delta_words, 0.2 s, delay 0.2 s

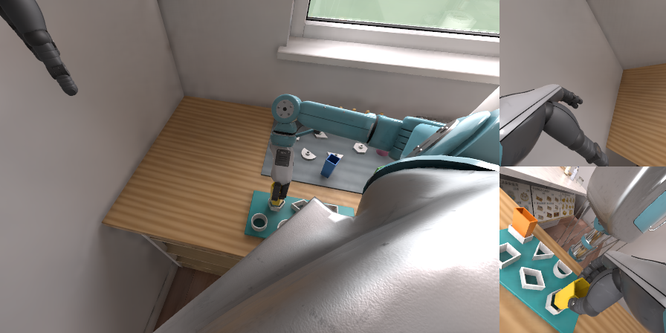R 87 538 317, 0 100 0, -19 0 -98, 35, tips 15 21 124, 21 71 125, 4 71 125. L -266 161 288, 0 100 0, 64 0 -77, 96, tips 15 12 123, 21 -106 124, 4 -106 125. Base. Head -40 54. Camera 660, 0 81 59, 100 0 0

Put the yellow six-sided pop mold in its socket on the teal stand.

R right 1 down 32 away 1 ccw 1 close 15t501517496i500488497m501495498 L right 0 B500500500 E501499
